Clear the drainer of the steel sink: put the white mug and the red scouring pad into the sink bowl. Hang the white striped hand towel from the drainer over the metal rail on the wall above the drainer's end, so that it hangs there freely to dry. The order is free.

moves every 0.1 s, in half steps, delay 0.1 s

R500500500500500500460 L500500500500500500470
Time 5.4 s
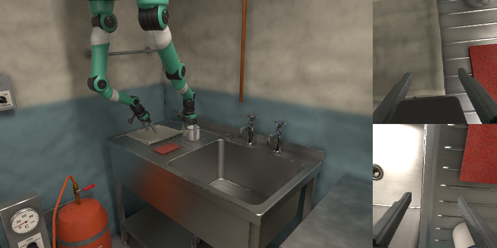C519 R501650616500600500431500573080e485546576 L442649645535588533569500427080e384560590

R501504503504500500460 L503498499499498497500
R500508506510498496460 L507498494496496494500
R499512508518494492460 L515494489493490486500
R495512507529488488460 L523492481487484480500
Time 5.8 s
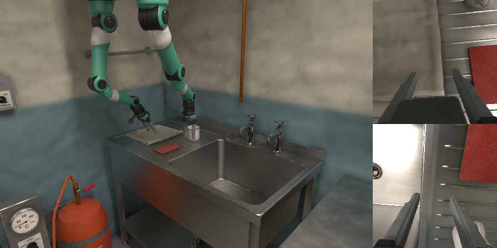C519 R501651616501600503431499572045e484547574 L443649645536588533570498428053e384560590

R490510503529482488463 L529486477483480474500
R483508495520474487500 L532484474480476470500
R476510490506466491500 L534480475479474468500
R473516487491460496500 L536478476479472468500
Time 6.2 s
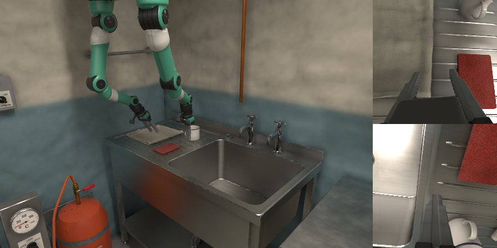C519 R499652617506599516424495565000e479555562 L447647641544585529576483437050e383560589

R472518484484458498500 L535476477477472467500
R471520482484456498500 L532474479477472467500
R470518479489454496500 L530474480477472467500
R468518478496450494500 L529474481476472469500
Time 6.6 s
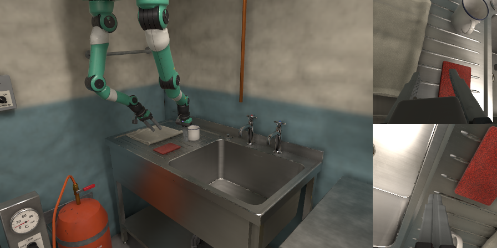C519 R495655614505599510412500547000e478555564 L452644638554580527579463452050e382559588

R467516480503448493500 L528472485476472469500
R467514480506446491500 L527470487476472469500
R468512478508446490500 L524470488476472469500
R468510477509446489500 L521468491475472471500
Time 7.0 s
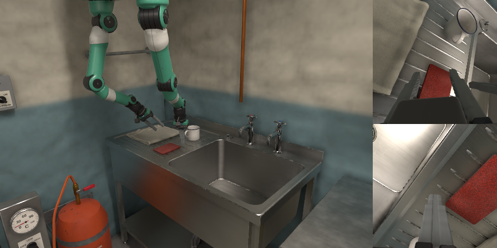C519 R490657611506599512402504521000e475557560 L456639636562574525578445469050e380559587

R467506474509448489500 L520468493475472471500
R468504472507448488500 L517468494475472471500
R470500473508448486500 L517468496475470471500
R470498473508446486500 L514470497474470472500
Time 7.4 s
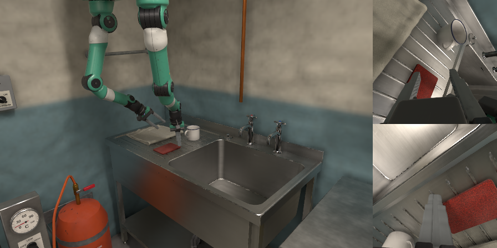C519 R485658608508598518401510494000e471560551 L459635635569567526571431489050e379558586

R471496471508446486500 L511470500474470472500
R471492469508446486500 L510470502474470472500
R474490468508448486500 L507470503474472474500
R474486468508448486500 L506472502474472474500
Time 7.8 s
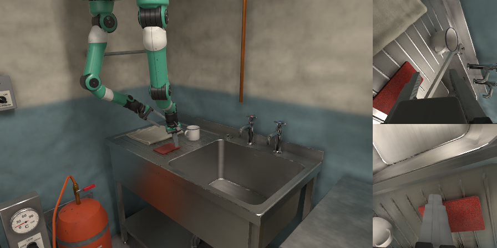C519 R481658603510596524407518467000e468562541 L460630635574561528561421510050e377557585

R477486471507454488500 L503476503477476478500
R481488477506462490500 L503480503481480482500
R487492484505474493500 L503486503487486488500
L501492503
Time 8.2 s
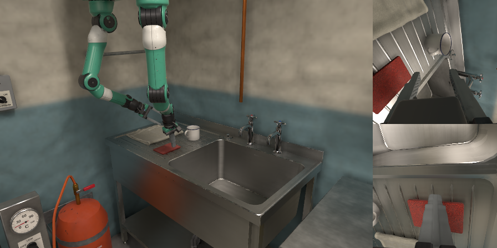C519 R477656599510595530419525447000e467563531 L461627635577556531550417527050e376557583

hold
hold
hold
hold
B501505503
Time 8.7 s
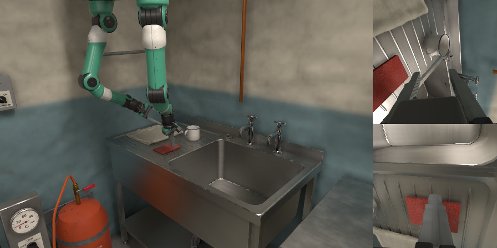C519 R477655598509594531422526444000e467563529 L461626635577555532548417530050e375557583

B504517511
B508533522
B511547530
B512555535
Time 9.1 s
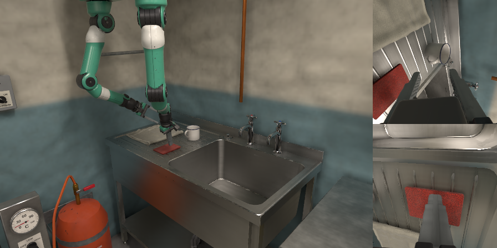C519 R471655607508594532424526441000e465563535 L454626644576555535546417531050e371557587

B512555535
B510547530
B507533521
B503515510
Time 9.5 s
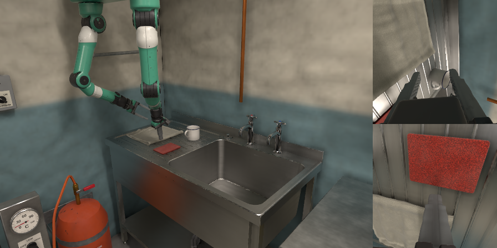C519 R456655629505594532429526434000e456563557 L435626664572555541543417535050e358557600

hold
hold
hold
hold
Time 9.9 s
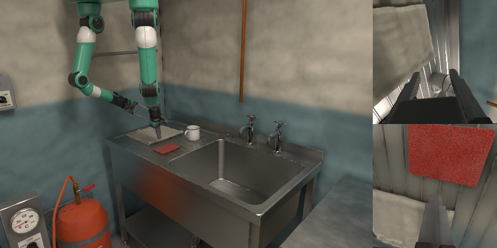C519 R454655631505595532430526433000e454563560 L434626665572555542543417536050e356557602

hold
hold
R499510502 L501500498499498497500
R499520502 L503498497498496495500
R500540504 L507496492495494491500
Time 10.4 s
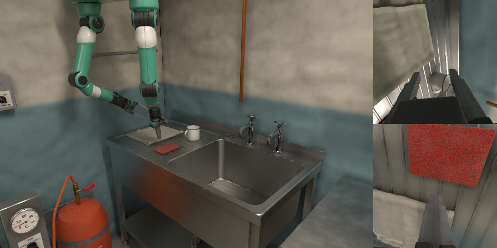C519 R454656631505594532430526433000e454563560 L434626665572555542543417536050e356557602

R500554504 L508494490492490488500
R508560497497502497500 L510492485490486483500
R519556484493502495500 L511492483488484482500
R539540462489504491500 L513492479485482479500
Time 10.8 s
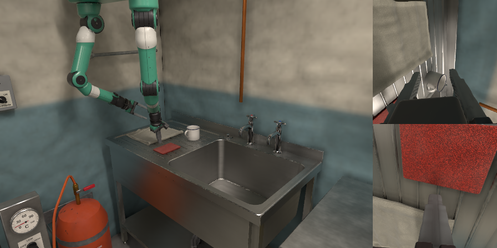C519 R455664631505595532430526434000e454563566 L435625663573552544535416541050e353556604

R555526443483506489500 L513492477482482480500
R567514430482506486500 L513494477481482482500
R573514420479506487500 L514496476479482483500
R571514419483504489500 L514498476478480485500
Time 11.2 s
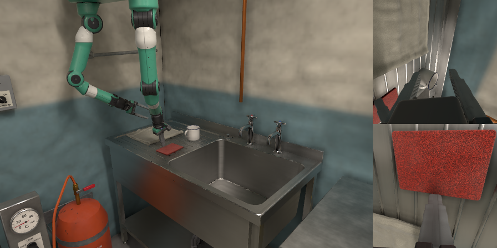C519 R461666626510596526430525434000e454563568 L437624660574549546522417552050e348556611

R502500501500500500510 L499500504503504503500
R502500501500500500505
L492502514
hold
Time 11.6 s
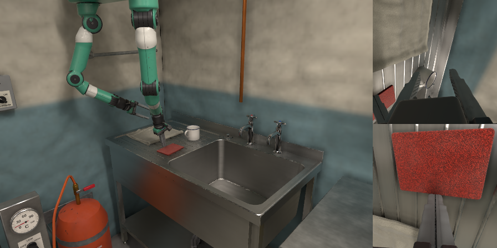C519 R461666626510596526430526434000e454563567 L437624660574549546520418553050e346556614

L497500501504502501500
R499500504
R494502510 L500500500
R491504516
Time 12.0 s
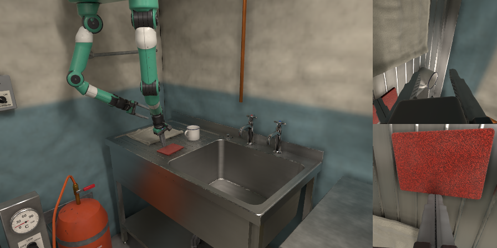C519 R461666626510596526430526434000e454563567 L437624660574549546522417551050e347556611

R491510516
R496512511
hold
hold
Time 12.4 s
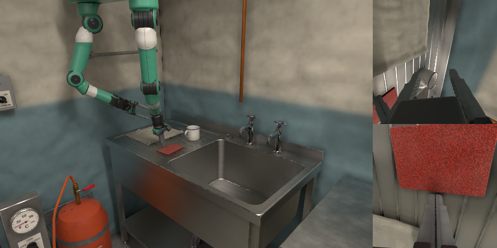C519 R460668628510596526430526434000e454562571 L437624660574548546522417551050e347556612

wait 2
R507500492498500499500 L501500498498500499500
R517502483494502498500 L501498496497498497500
R533502466491502494500 L506496491493494495500
R546502454490504494500 L509496489490490492500
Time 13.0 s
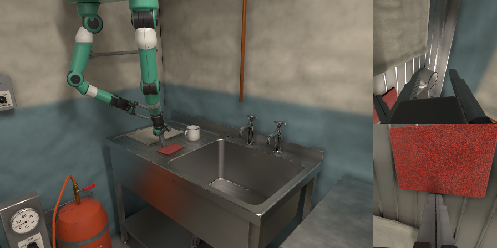C519 R461668627510596525430525433000e454562571 L437624660574548546522417552050e347556612

R553502444490502492500 L510496485485488490500
R555502443491502494500 L511498483481484488500
R552502445493502495500 L510498480478482489500
R551502449 L511498478478480491500
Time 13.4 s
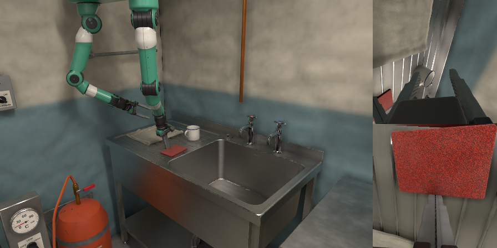C519 R468668620514597521429524433000e454563567 L438623658574548547515420558050e345556617

R548502450 L509500478479480494500
R545500453499500497500 L508500480479480494500
R538500459 L507500481478478496500
R532500468 L507500483478478496500
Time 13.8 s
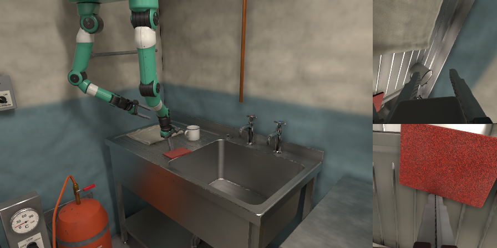C519 R475668613514597519429523433000e454563561 L440623655571550549505427568050e346557626

R522498478 L506502485479478498500
R513494490 L504502484479478498500
R502476501 L504502484479476498500
R496454509500498500540 L503500486481476499500
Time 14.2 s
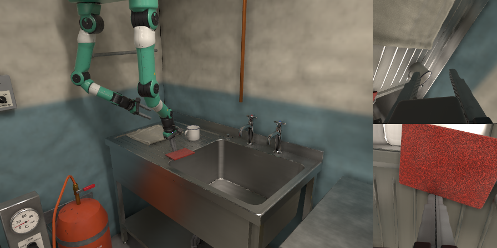C519 R479668608515597519430524433000e452563559 L441623653566555551495435576050e348558630

R492428520501494496540 L503500486481476499500
R491412533504486495540 L503500488480476501500
R493416549506476491540 L503502488480476501500
R499428562509466489527 L503502488480474501500
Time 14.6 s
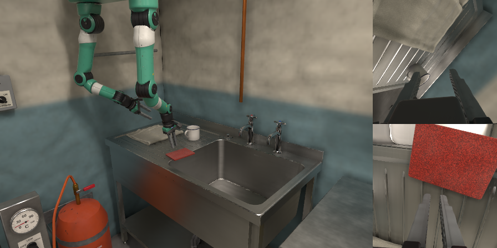C519 R478659611516597520431525432023e451562554 L441623651560560553485443581050e352559631

R502444574508456486500 L502502490482474501500
R504456581509452484500 L502502490482474501500
R507462585507450481500 L502502490482474501500
R508464587507450481500 L502502490481474503500
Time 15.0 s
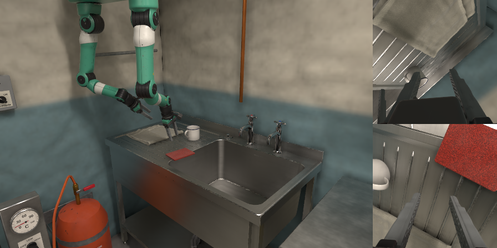C519 R478649620518595526448532421050e451562553 L441623649552565555474451583050e355560631

R508464587506450481500 L500500489481474503500
R508464587506450481500 L500502489481476503500
R507464589504450478500 L500502489483476504500
R507464589504450478500 L500502489483476504500
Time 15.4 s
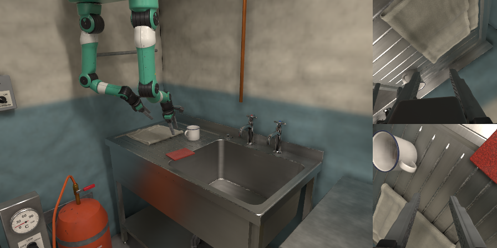C519 R479644634519592534474538411050e453563559 L441623648544571555464458583050e359561630

R508464592503450477500 L502502490483474504500
R507464591501452477500 L500500489483474504500
R507462591501452477500 L500502489483474506500
R508462592500452474500 L500502489481474505500
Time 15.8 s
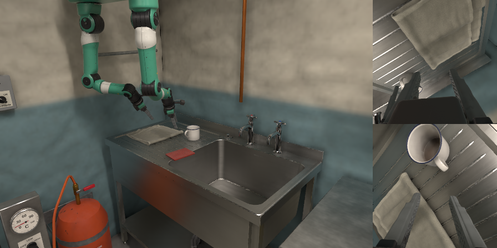C519 R481639647520589540502541409050e455563567 L441624646535577553454465581050e363562628

R508462592500452474500 L500502489481476505500
R510462594500452474500 L500500489483476506500
R508462594497454475500 L500500489482476508500
R508462594495454474500 L500500489484476509500
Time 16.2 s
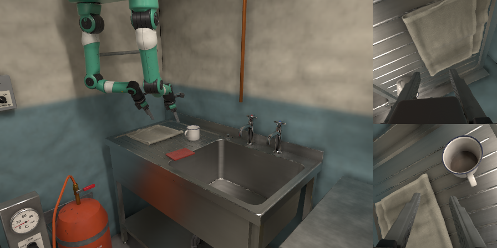C519 R482633661521587545530538413050e457562576 L441624644526583550444471578050e368562627

R508462592493454474500 L500502489484478509500
R507464589493456475500 L500502489486480507500
R507468574494462478500 L501500492489484506500
R505474558496472483500 L500500494491490505500
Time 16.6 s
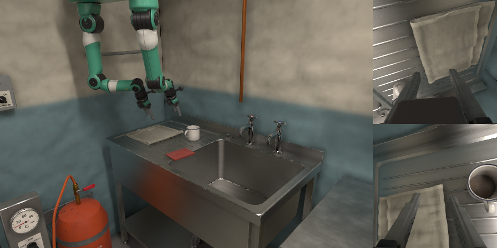C519 R483627675521585548555530422050e459558588 L441624643517588545436475573050e373563625

R503484536497482490500 L501500498495494502500
hold
L500500500
hold
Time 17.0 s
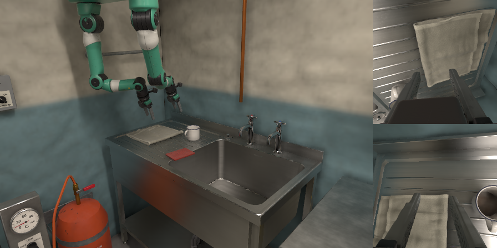C519 R484624683521585548566524429050e460555595 L441624642513589543433476571050e375563625

hold
hold
R500508500e500506500 L500508500e500506500
R500520500e500520500 L500520500e500520500
R500538500e500538500 L498538499e500538500
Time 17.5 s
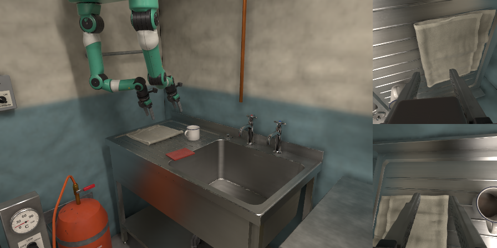C519 R484625683521585549567524429050e460555595 L442624642513589543433476570050e375563625

R500554500e500552500 L498556499e500552500
R500570500e501558503 L498570499e500558500
R500570500e501560503 L500570500e500560500
R500570500e501560503 L500568500e502560501
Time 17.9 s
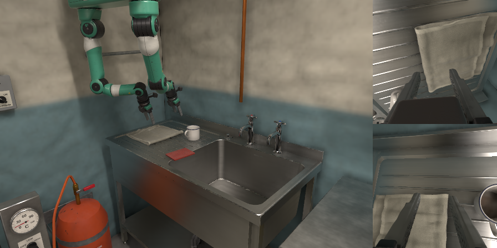C519 R484633683521585549567524429050e460561596 L441633642513589543433476570050e375569625

R500564500e500560500 L502564501e500560500
R500560500e500560500 L500560500e500560500
R500560500e500560500 L500560500e500560500
R500558500e500560500 L500560500e500560500
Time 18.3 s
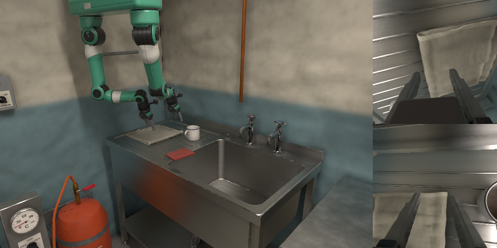C519 R484643683521585549567524429050e460570596 L441643642513589543433476570050e375578625

R500558500e500560500 L500558500e500560500
R500558500e500560500 L500558500e500560500
R500554500e499560497 L500554500e500560500
R500544500e500560496 L500544500e500558500
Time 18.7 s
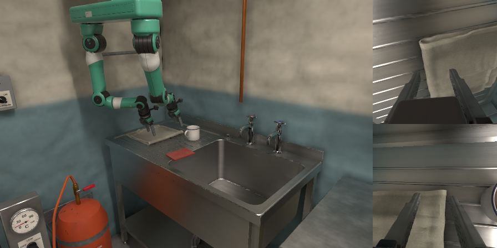C519 R484652683521585549567524429050e460579596 L441651642513589543433476570050e375587625

R500528500e500544496 L500528500
hold
hold
hold
